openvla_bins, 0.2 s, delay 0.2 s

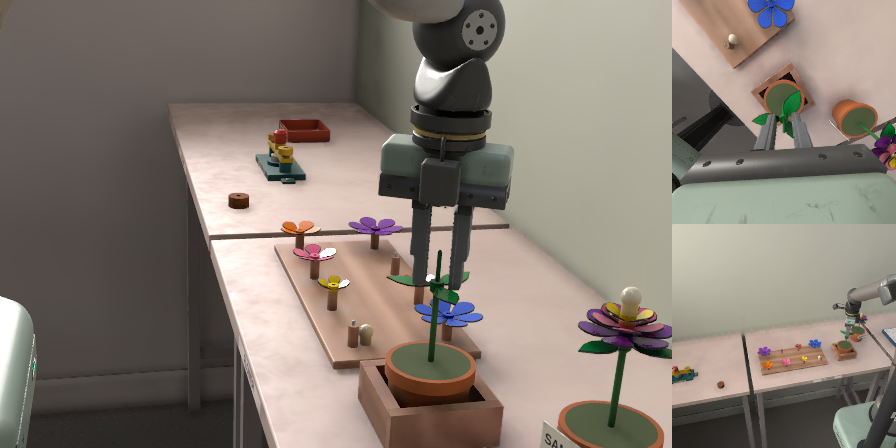R 93 44 840, -4 95 32, 96 12 -24, 22. Camera 1312, 4 -95 -32

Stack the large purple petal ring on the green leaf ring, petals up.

128 120 125 128 128 128 50
